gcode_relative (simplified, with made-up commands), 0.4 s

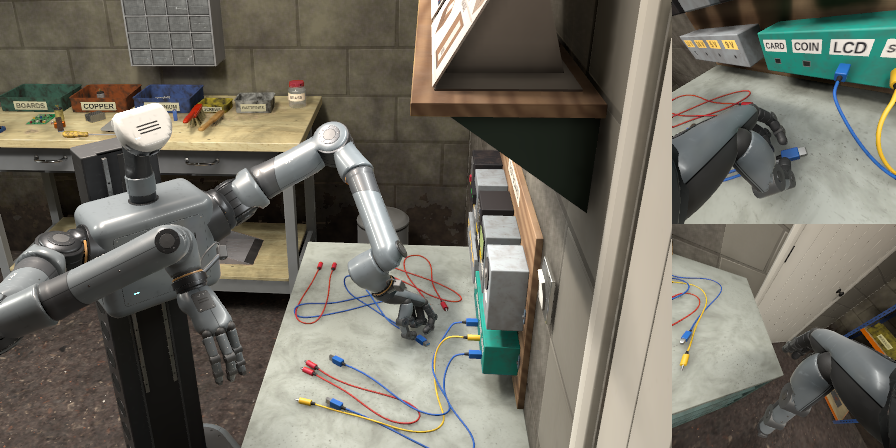R 503 -50 202, 0 0 -100, 100 0 0, 96, tips 17 -13 122, 29 106 123, 6 107 125, -18 107 121. L 489 460 13, 40 -5 -91, 14 -98 12, 9, tips 17 -29 108, 26 -64 109, 6 -44 75, -13 -40 67. Base. Camera 1508 -472 1002, -74 51 -45, 58 82 -3

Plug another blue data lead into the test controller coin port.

T2 G91 G1 X0.2 Y0.1 Z-7.8 A0.3 B0.1 C0.3 S8.8
